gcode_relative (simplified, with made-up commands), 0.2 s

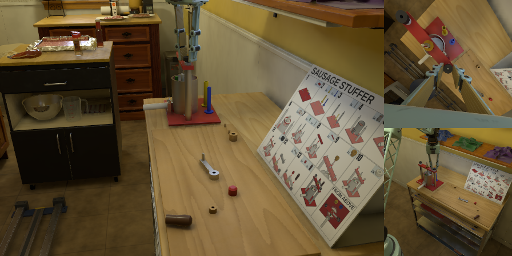R 829 221 1123, 0 0 -100, 65 -76 0, 31. Base. Camera 656 -946 1378, 14 90 -41, 99 -16 -1

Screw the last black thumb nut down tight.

G91 G1 X0.0 Y0.0 Z0.0 A0.0 B-0.1 C-0.6 S0.0
